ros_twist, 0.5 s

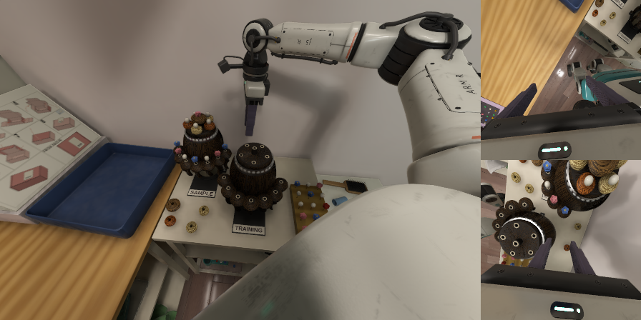R 524 -341 277, 6 3 -100, 85 -53 3, 48. L 208 309 511, 0 0 -100, 0 -100 0, 128. Base. Head -34 45. Camera 137 -45 601, 59 -39 -71, -56 -83 0

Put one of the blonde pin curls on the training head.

right_twist: {linear: {x: 0.102, y: -0.038, z: -0.179}, angular: {x: 0.07, y: -0.07, z: -0.71}}
right_gripper: {position: 0.048}
left_twist: {linear: {x: 0.000, y: 0.000, z: 0.000}, angular: {x: 0.00, y: 0.00, z: 0.00}}
left_gripper: {position: 0.128}
cmd_vel: {linear: {x: 0.000, y: 0.000}, angular: {z: 0.000}}
head: {pan: 0.00, tilt: 0.00}
